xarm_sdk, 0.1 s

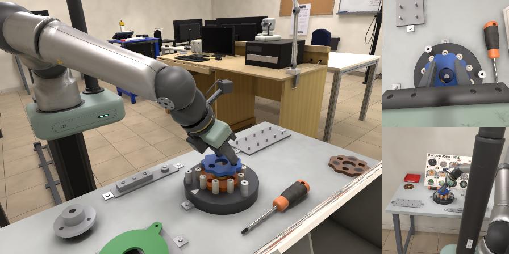R 674 234 86, 0 56 -83, 100 0 0, 35. Base. Camera 1055 -118 389, -76 51 -40, 58 81 -6
arm.set_servo_cartesian([673.7, 234.5, 85.9, -179.8, -34.0, 90.1])
arm.set_gripper_position(267)
base.move(0.0, 0.0, 0.0)

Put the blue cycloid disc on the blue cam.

arm.set_servo_cartesian([673.6, 234.1, 85.6, -180.1, -36.1, 89.7])
arm.set_gripper_position(3)
base.move(-0.1, 0.0, 0.0)
